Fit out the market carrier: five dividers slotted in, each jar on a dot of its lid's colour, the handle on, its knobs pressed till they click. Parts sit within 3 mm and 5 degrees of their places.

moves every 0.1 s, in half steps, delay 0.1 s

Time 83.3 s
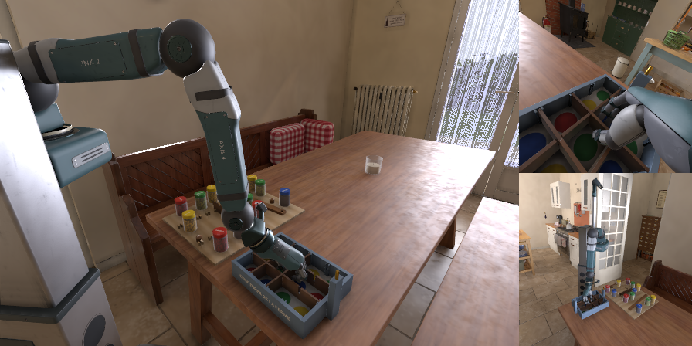C523 R519632382512593534586507450016t516531624i524563625m506561625e468496377

R501460506
R508440512499496498500
R525438535498490496500
R544448561498484492500
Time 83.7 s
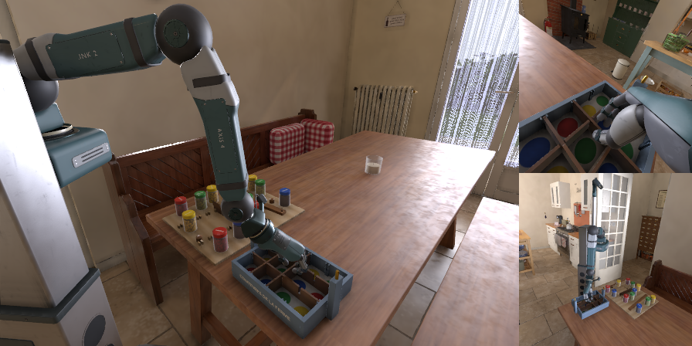C523 R520624383512593534587506451016t515531624i524562625m506562626e467488378

R556468582498482490500
R557484593498480487500
R553492599498478487500
R550492600498478487500
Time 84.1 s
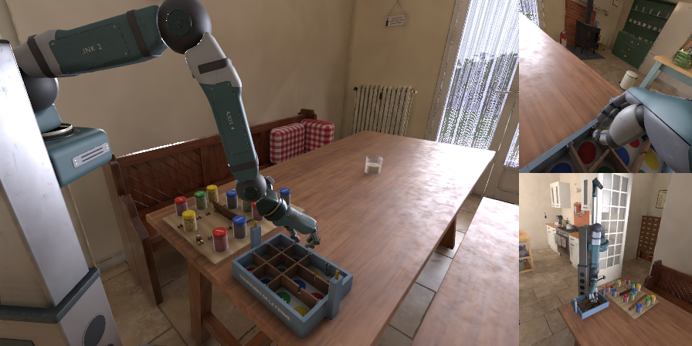C523 R530617398514593534593499462016t515531624i524562625m506562626e466486387

R546492602498480487500
R542492604500480487500
R539492606500480487500
R533494608501480488500
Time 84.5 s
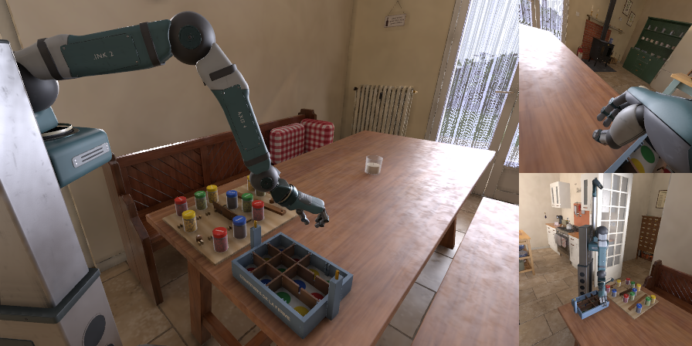C523 R540615419517592535597491477016t515531624i524562625m506562626e466491397

R530492610501482488500
R525492610501482488500
R523494609501482488500
R517494607501482488500
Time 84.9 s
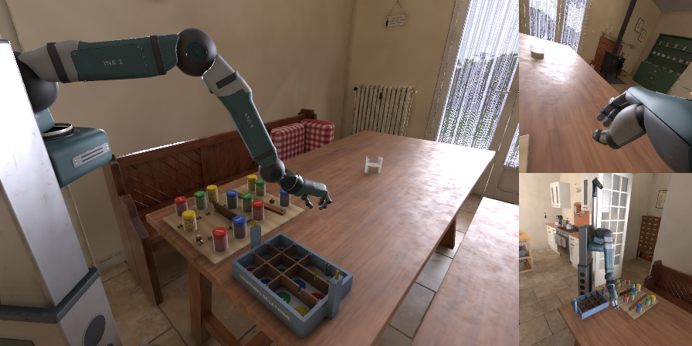C523 R547613442520591537598483490016t515531624i524562625m506562626e465497407

R512494596502484490500
R509494580502488490500
R504498556501492493500
R501502535501494497500
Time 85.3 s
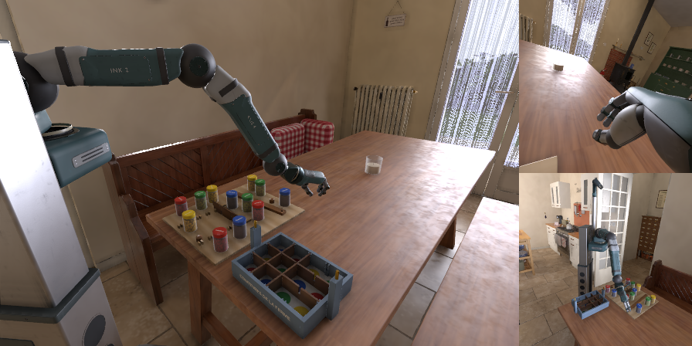C523 R550612462522589540597476501016t515531624i524562625m506562626e462504415

R501500517
hold
hold
hold
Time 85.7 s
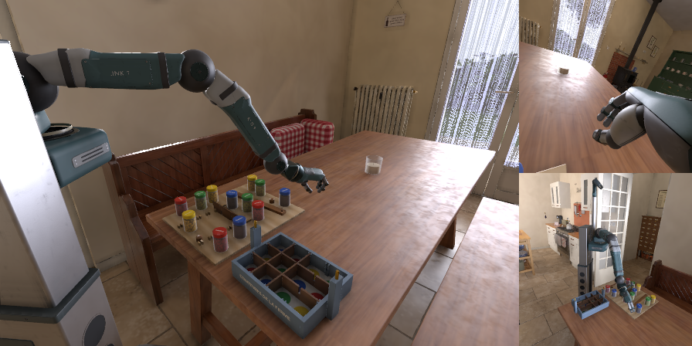C523 R551612466522589541597475503016t515531624i524562625m506562626e462506417

B498500503
B491500510
B480500521
R497498499 B469499533
B460498545
